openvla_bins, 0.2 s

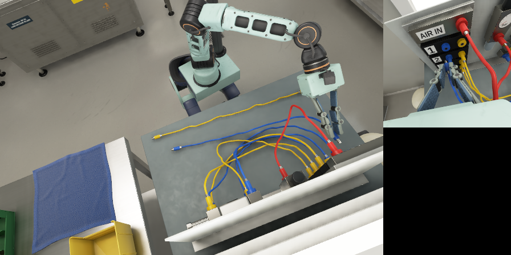R 415 5 694, 37 90 21, -93 38 2, 13. Camera 934, -19 -43 -88

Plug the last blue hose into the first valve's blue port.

125 133 116 126 127 129 0
